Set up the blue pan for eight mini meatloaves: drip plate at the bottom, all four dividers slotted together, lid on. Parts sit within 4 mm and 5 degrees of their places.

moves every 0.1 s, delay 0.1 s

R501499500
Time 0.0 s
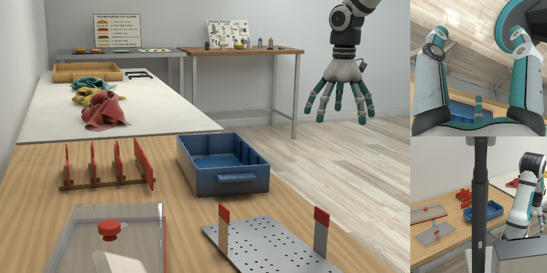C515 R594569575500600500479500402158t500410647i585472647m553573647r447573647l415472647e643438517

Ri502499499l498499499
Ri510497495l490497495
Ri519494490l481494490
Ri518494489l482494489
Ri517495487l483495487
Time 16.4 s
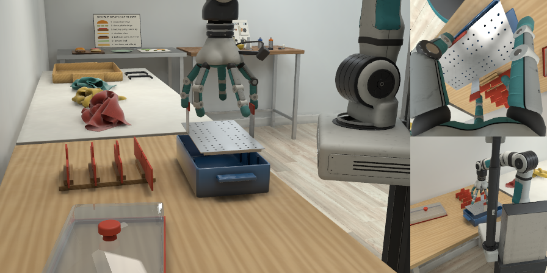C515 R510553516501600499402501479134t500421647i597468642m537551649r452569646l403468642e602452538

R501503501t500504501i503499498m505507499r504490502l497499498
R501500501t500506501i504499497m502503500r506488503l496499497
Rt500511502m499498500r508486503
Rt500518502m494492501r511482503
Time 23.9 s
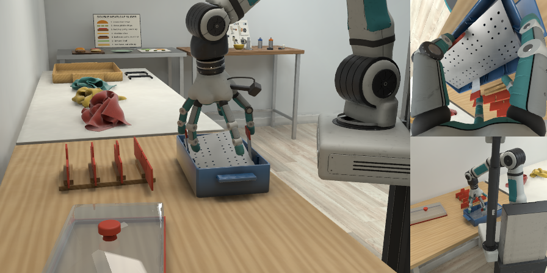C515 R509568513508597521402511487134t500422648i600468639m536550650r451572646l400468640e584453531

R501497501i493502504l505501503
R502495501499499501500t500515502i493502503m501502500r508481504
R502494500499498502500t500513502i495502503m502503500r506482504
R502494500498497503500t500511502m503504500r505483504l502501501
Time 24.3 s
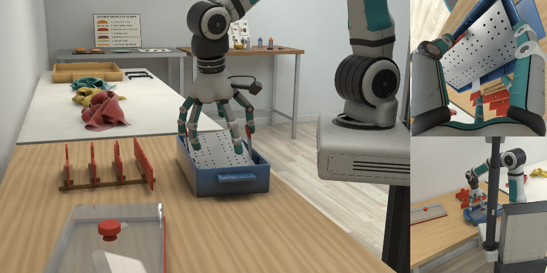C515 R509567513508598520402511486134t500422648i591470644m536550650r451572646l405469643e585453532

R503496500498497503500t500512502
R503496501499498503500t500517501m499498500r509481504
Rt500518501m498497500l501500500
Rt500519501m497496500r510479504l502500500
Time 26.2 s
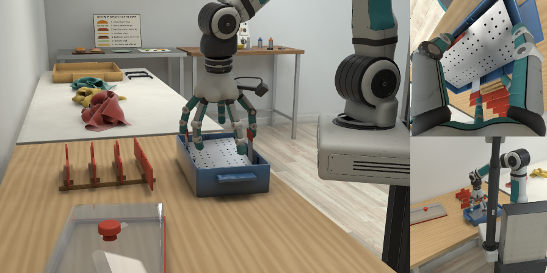C515 R510568514501599514402504480133t500422647i589471645m536549650r450571646l411471645e590452534

R503507506495500503500
R503507507495500503500
R503506505495500503500
R502506504496500502500
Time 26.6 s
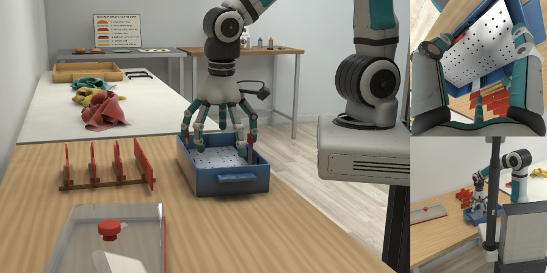C515 R510571515498600507402499480133t500422647i589471645m536549650r450571646l411471645e592452535

R502505503497500501500
R501503502498500501500
R501501501
R501500501
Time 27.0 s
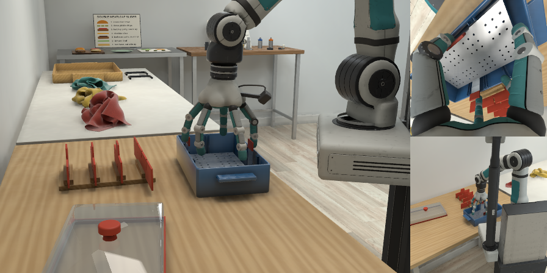C515 R511574516496600503402497480133t500422647i589471645m536549650r450571646l411471645e593452535

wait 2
Rt500509501r504489503
Rt500499500r500500501
Rm500501500r500500501
Rt500499500m501501500r500500501
Rm501502500
Rt500499500m502502500r499500500
Rt500495501i502499499m504505501r498502500l498499499
Rt500492500i512496493m510513499r498501500l489496494
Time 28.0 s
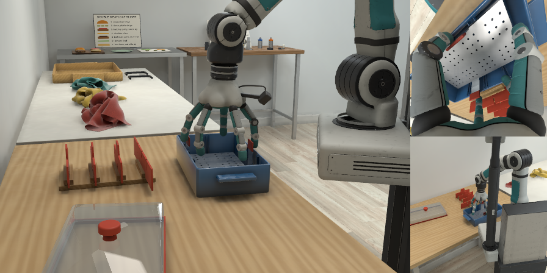C515 R511574516496600503402497480139t500420647i589471645m537551650r448574646l411471645e593452535

Ri513496492m512516498r499500501l487496492
Ri513496492m510515497r500498501l484495490
Ri512496491m506509498l486496490
Ri510496492m503505498l490497492
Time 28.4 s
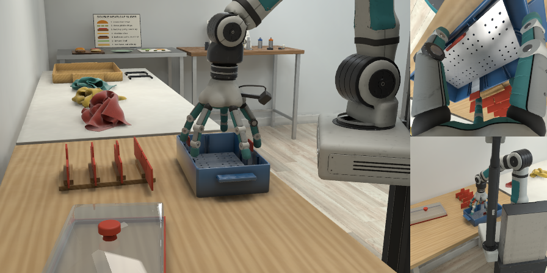C515 R511574516496600503402497480158t500412647i604467637m549568648r446574646l396466636e593452535

Rl494498495
Ri504499496
Rt500500499r501498500
Ri501500499
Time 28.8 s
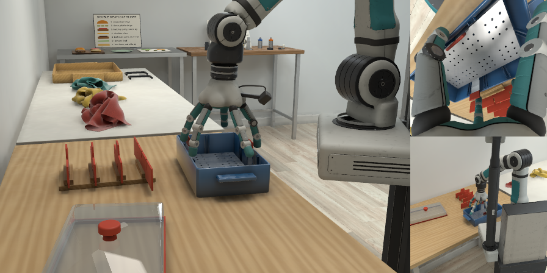C515 R511574516496600503402497480158t500412647i611464631m551571647r447574646l387463629e593452535

hold
Rt500503500m498497500r500499500
R501497501t500506500m496494500r500500501
R501495501t500509500m495492500
R501492501t500510500m494492500
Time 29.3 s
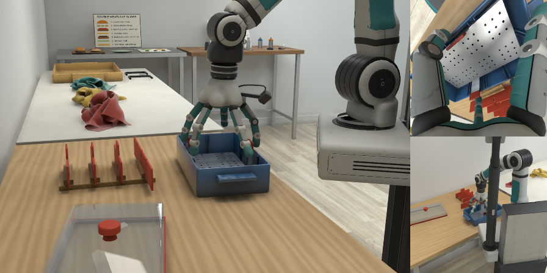C515 R511573516496600503402497480154t500417647i611464631m548566647r447573646l387463629e594452536

R501490501t500508500m494492500r500499500
R500489500t500498501m494492500
R499489500t500492500m494491500
R497489501t500493500m493491500
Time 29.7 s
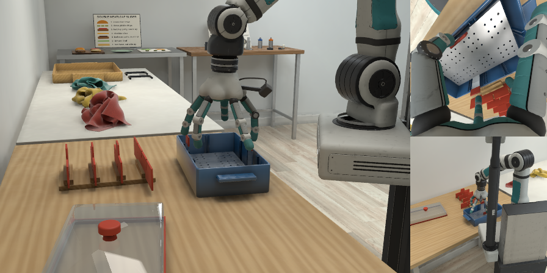C515 R511569516496600503402496480142t500421647i611464631m541556647r447572647l387463629e596452536

R495490502500499500500m493491500
R491491502m493491500
R487493503499499500500m493491500
R484494503m493490500
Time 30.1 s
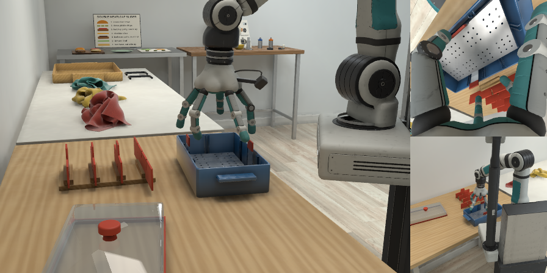C515 R508565516496600503402496479137t500416647i611464631m533545647r447572647l387463629e596452536

R482495503499499501500m493490500
R481496503m493490500
R480497503499499501500m493491500
R479498503499499501500m493491500
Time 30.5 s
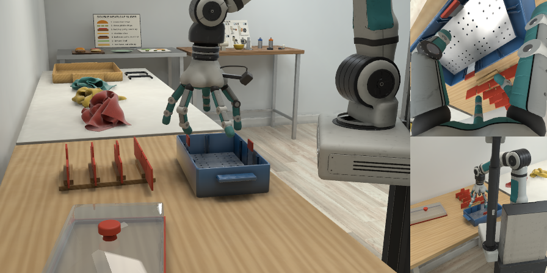C515 R499564517495600502403496478127t500416647i611464631m524533647r447572647l387463629e591452535

R479498503499499502500m493491500
R480499503m493490500
R480499503499499501500t500509501m499498499r502498501
R480499503499499501500t500519501i499500500m497495496r507491503l502501502
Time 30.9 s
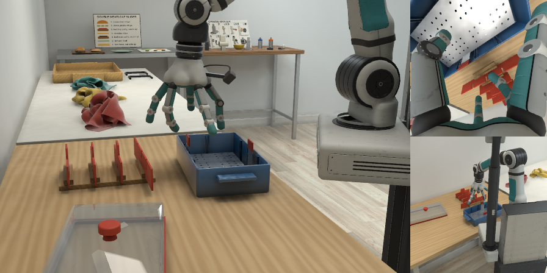C515 R490563518494600500403494477118t500416647i611464631m516523647r447572647l387463629e584453534

R480499503499499502500t500508500i502499498m498497500r502498500l500500499
R480500503499499502500t500505499r502498499l500500499
R480500503t500504499r502497498
R480501503499499501500t500508499m499498500r504494499
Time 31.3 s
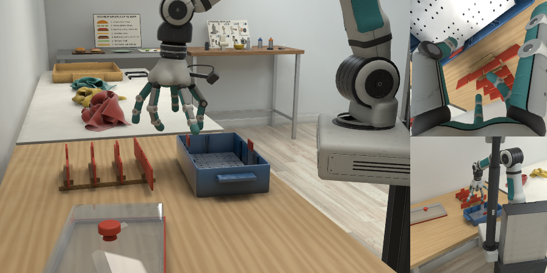C515 R479563519492600499403492475101t500431647i612464630m514520647r452566647l388464629e574455533

R481501503499498501500t500510500r505492500
R482502503t500510500r506492500
R484502503500499502500t500511500r506491500
R487503502t500511500r507491500
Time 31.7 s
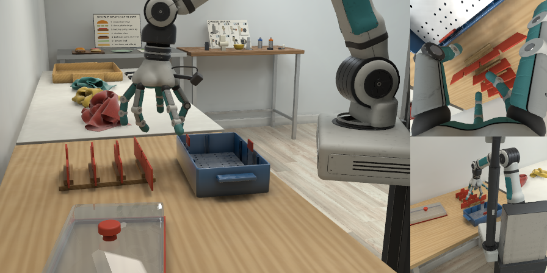C515 R471564520491600498404491473086t500442647i612464630m514519647r458558647l388464629e569457533

R491504502499500501500t500511500r507491500
R494505502t500511500r507491500
R497505502t500511500r507491500
R499504501t500511500r507491500
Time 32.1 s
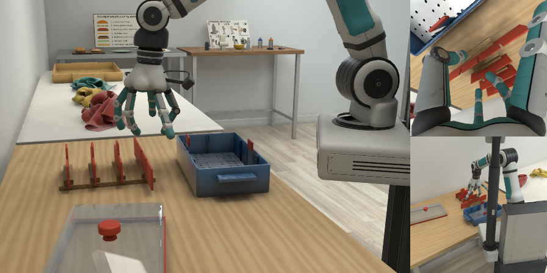C515 R467567520490599497404490473065t500458647i612464630m514519647r467545647l388464629e564459533

R501504500t500511500r507491500
R501504500t500511500r507491500
R501502501t500511500r507491500
R501501501t500506500r507490500
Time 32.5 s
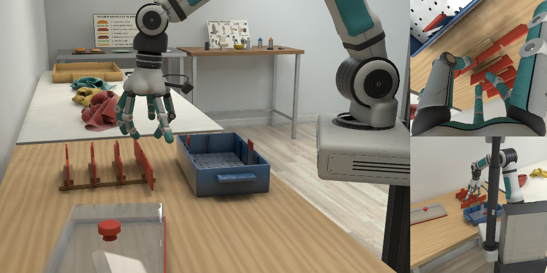C515 R467569520490599497404490473048t500470647i612464630m514519647r474536647l388464629e563459533

R502501501t500505500r506490500
Rr507490500
R501500501r507491500
Rt500505497m497497498r503497498l500500501
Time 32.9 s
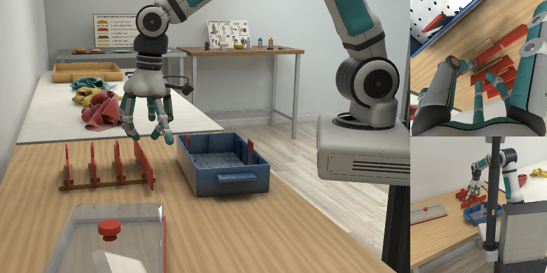C515 R467569520490599497404490473035t500477647i612464630m514519647r482524647l388464629e563459533

Rt500511495i497501502m494492496r504494496l502501502
Rt500499501i500500499m500501501r502497500l500500501
Rt500495502i502499498
Ri504499496m503504502
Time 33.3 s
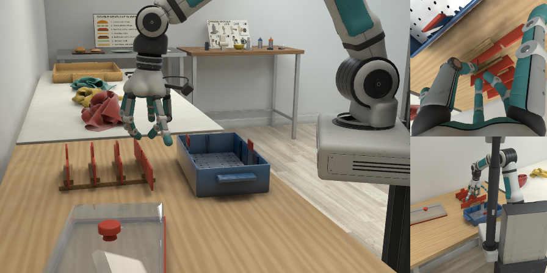C515 R467570520490599497404490473027t500479646i609465633m512517646r486519646l387464629e563459533

hold
R502499500i503499497
Ri502499498
hold
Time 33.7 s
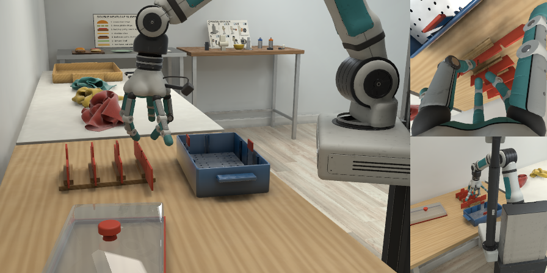C515 R467570520490599497404490473029t500477646i610464632m513518647r487519647l387464629e563459533

Ri503499497
hold
R501500501t500501500m499499500r501498500
R501505501t500504500m497496500r503496500
R500511501r503496500
R500516500t500504500m497496500r503495500
R499517500t500504501m497496500r503495500
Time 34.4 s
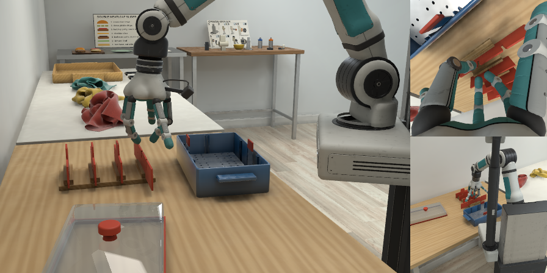C515 R467572520490599497404490473023t500480646i611464631m511516647r489516647l387464629e561460533

R500515500t500504501m497496500r503495500
R500511500t500505500m497495500r504495500
R501507500t500506499m497495499r504495499
R501503501t500506499m497495499r504495499
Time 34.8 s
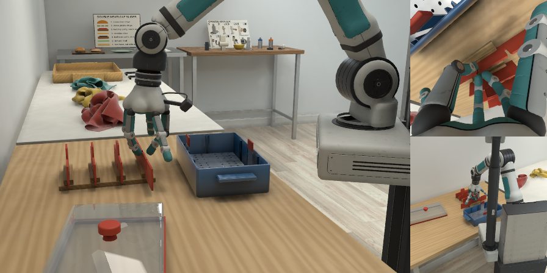C515 R466579520490599497404490473012t500485647i611464631m508511647r492510647l387464629e558462532

Rt500505500m496495500r505494502
R501499501t500504500m496496501r502498501
Rt500501499r503496496
Rt500509494i500500499m493493493r508490490l502500502
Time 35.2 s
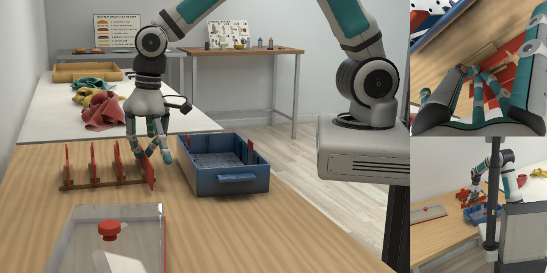C515 R466580520490599497404490473003t500491647i611464631m507508649r494508651l387464629e557462532

Rt500517488i498501502m489486487r513484486l505501504
Rt500522484i495502504m486483483r516480483l506502505
Ri494502505r515481484l506502505
Ri494502505r515480485l506502505
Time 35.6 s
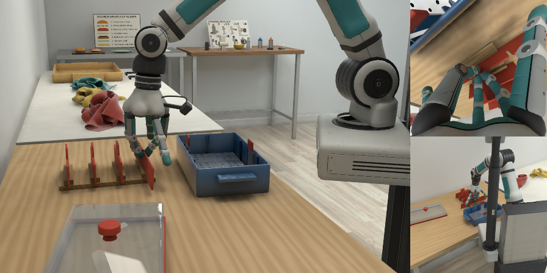C515 R466580520490599497404490473000t500492645i608465634m506506647r495506648l392465633e557462532

Ri494502505l506502505
Ri496501503l506502504
Rl506502504
R501498501l505502503
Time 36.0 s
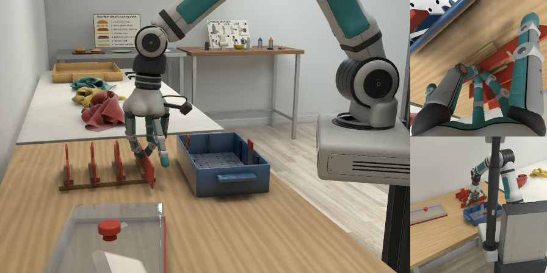C515 R466580520490599497404490473000t500492645i601467639m506506647r495505648l399467639e557462532

R501492501500499500500l506502503
R503483501
R510472501500500500500r515480483l505502503
R519466502500501500500l505502502
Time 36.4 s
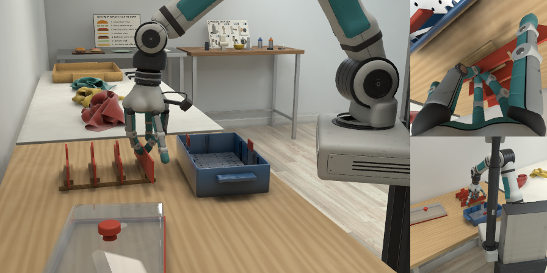C515 R466577520490599497404489472000t500492645i600467640m506506647r495505648l406469643e559461532

R531465502500502500500
R541470503500502500500
R547475503500502500500
R549479503500502499500m486485486
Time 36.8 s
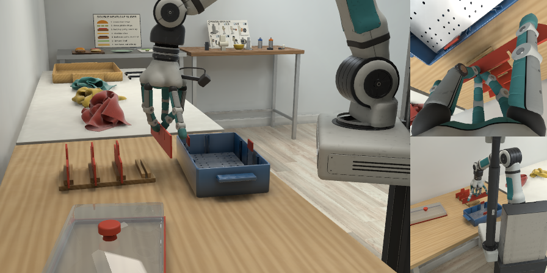C515 R479563521489599497404489475000t500492645i600467640m506506647r495505648l411471645e576455534

R550483504500502499500
R550487504500502499500
R546493503500502499500
R539500503
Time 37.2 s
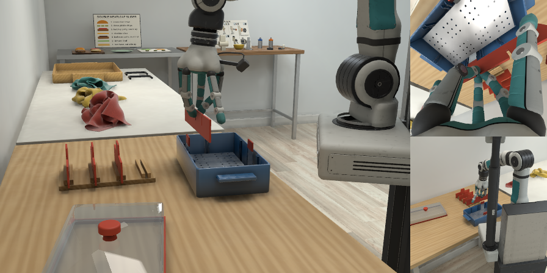C515 R500556522489599497403489478000t500492645i600467640m506506647r495505648l411471645e599452537

R524507502500501500500
R510511501
R502509501500500499500
R500506501r516479482
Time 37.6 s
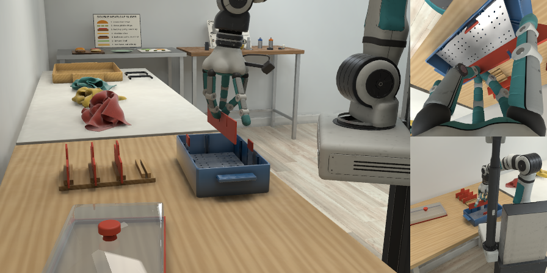C515 R511558522489599498403488479000t500492645i600467640m506506647r495505648l411471645e609452538

hold
hold
hold
hold
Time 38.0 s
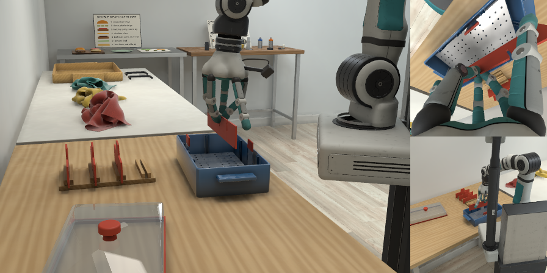C515 R511560522490599498403489479000t500492645i600467640m506506647r495505648l411471645e607452538

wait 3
Rt501520486m486486487
hold
R500500501
hold
hold
Rt501520486r517479481
hold
R499503502
R498506502499500500500
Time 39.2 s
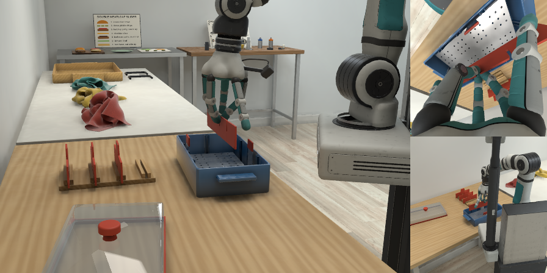C515 R510560523490599498403489479000t500492645i600467640m506506647r495505648l411471645e607452538

R499508502
R500507502
R501507501
R501507501t501520486m486487488r517478481
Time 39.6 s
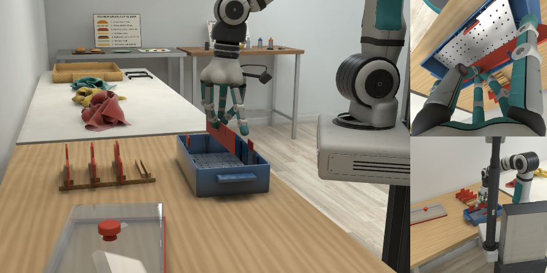C515 R510564523490599497403489479000t500492645i600467640m506506647r495505648l411471645e605452538

R500507501t501520486r517478480
R500506501t501520486
R501506501t501520486
R501505501t501520486
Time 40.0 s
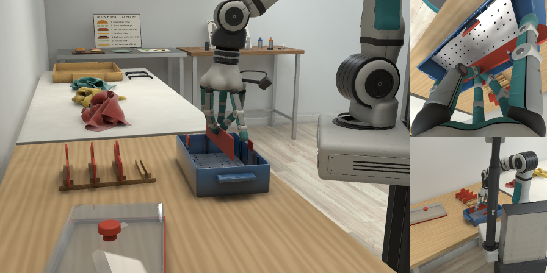C515 R510567523490599497403489479000t500492645i600467640m506506647r495505648l411471645e603452537

R501504502t501520486
R500503503t502520486
R500503502t502520486
R501504501501499501500t502520486
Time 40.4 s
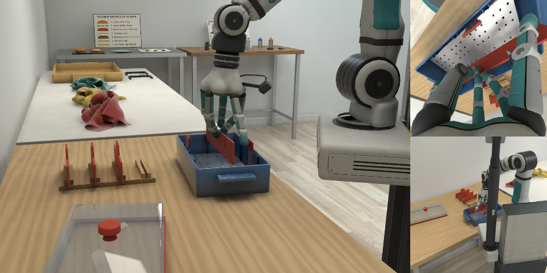C515 R510569523490599497403489479000t500492645i600467640m506506647r495505648l411471645e601452537

R501505501502499501500t502520486
R501505501502500501500t502520486
R500504501t502520486
R500502502501500500500t502520487
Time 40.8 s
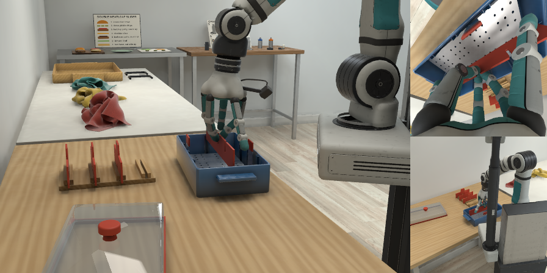C515 R510571523489599499403489478000t500492645i600467640m507506647r495505648l411471645e601452537

Rt502520486
Rt502520486r517477479
R501501502t502520486
R501508500501500500500t502520486
R501515499503500500500t502520486
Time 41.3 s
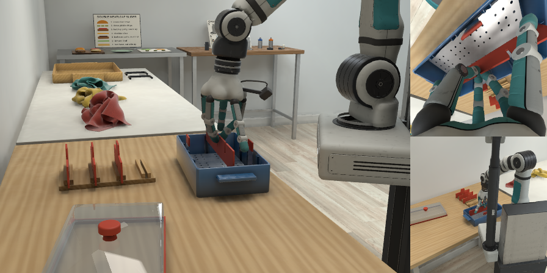C515 R510572523489599500403489478000t500492646i600467640m507506647r496505648l411471645e599452537

R500518500t502520486
R500516500t502520486
R501511501t502520486m486487488
R501505501t502520486
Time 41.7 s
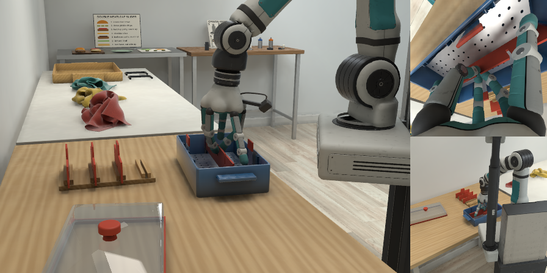C515 R510579522489599503403490478000t500492646i600467640m506506647r495505648l411471645e593452536

Rt502520486
Rt502520486
Rt502520486
Rt502520486
R501500501t502515490m490491492r514482485
Rt501505497m496497498r505493496
Rt500499500m500501500r500500499
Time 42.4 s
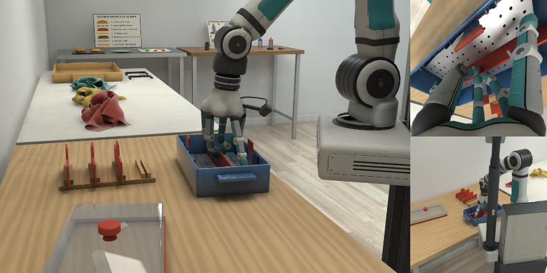C515 R510580522489599503403489478000t500492646i600467640m507506647r495505648l411471645e593452536

Rr500501499
Rm500500499r500501498
Rt500499499m500500499r500500498
Rt500497500i502500499m502502499r498502499l497499499
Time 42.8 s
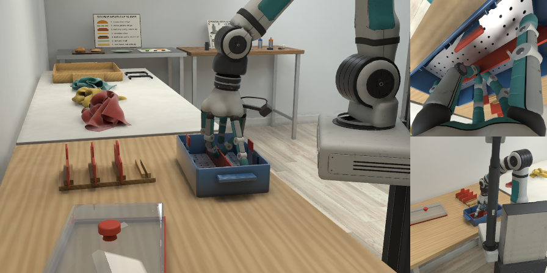C515 R510580522489599503403490478004t500490646i600467640m508508648r494508648l411471645e593452536

Rt500492500i505498496m503505499r496506499l490497495
Rt500488501i508497493m504508500r495508500l487496492
Rm504508500r494509500l487496492
Ri506498495m503506500r496506500l489496492
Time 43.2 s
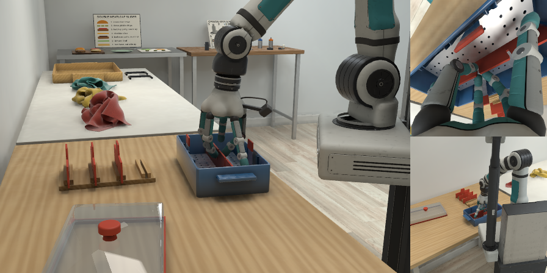C515 R510580522489599503403490478016t500482646i603466638m510512646r491512647l403469641e593452536

Rt500499500l492497494
Rl493497494
Ri504499497l495498496
Ri504499497l496499497
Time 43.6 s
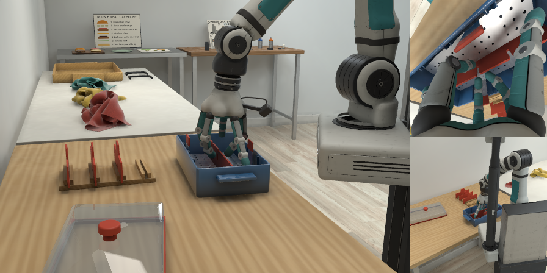C515 R510580522489599503403490478028t500477647i606465635m513517646r487518647l391465632e593452536

Ri504499497
Ri504499496
R501498501i504499496
R501492501
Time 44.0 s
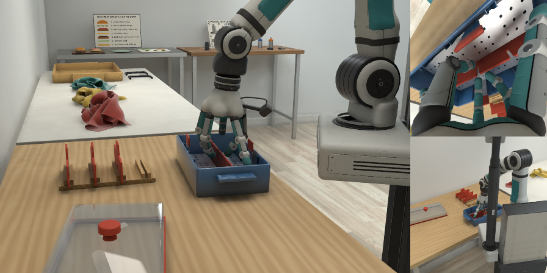C515 R510580522489599503403490478028t500477646i610464632m513518646r487518647l387463629e593452536

R499484500
R494473500
R487466499
R473470498499499500500
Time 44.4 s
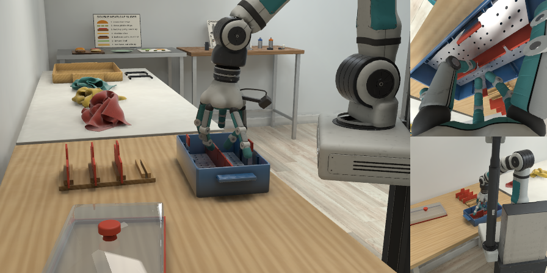C515 R509574522489599503403489478028t500477646i613464629m513518646r487518647l387463629e597452537

R461479497
R452489496499499499500
R449496496499498499500
R448500496499498499500
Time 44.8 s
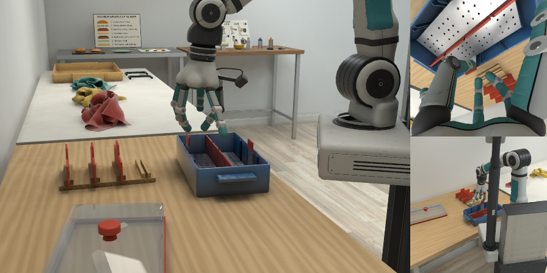C515 R493564520489599501403490477028t500477646i613464629m513518646r487518647l387463629e588452535

R449500496498498500500
R449500496498499500500
R450500496499499500500
R455502495499498500500
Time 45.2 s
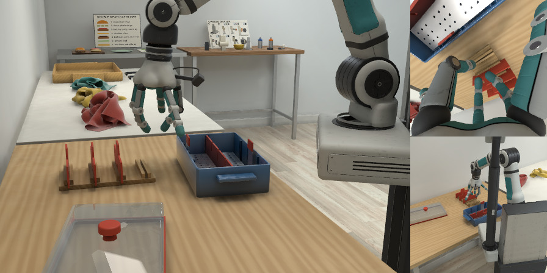C515 R470564518491600499404491474028t500477646i613464629m513518646r487518647l387463629e567458532

R463503496
R476505498
R490507500
R498506501
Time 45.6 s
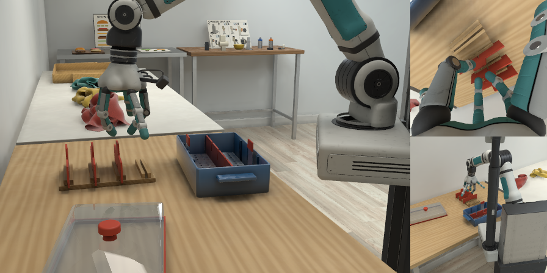C515 R454566516492600498404492473028t500477646i613464629m513518646r487518647l387463629e552465531

R501504501
hold
R501500500
hold
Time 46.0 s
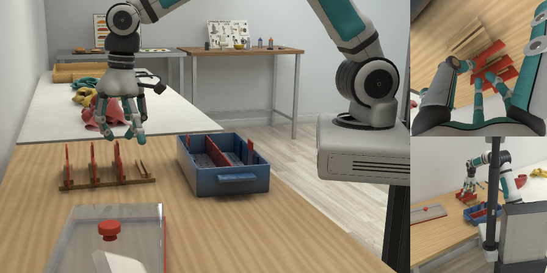C515 R453569516492600498404491473028t500477646i613464629m513518646r487518647l387463629e551466530

R501499501
R501500501t500501500m499499500r501499500
R501505501t500505500m497496500r503496500
R501510500
R500512500t500505500m497496500r503496500
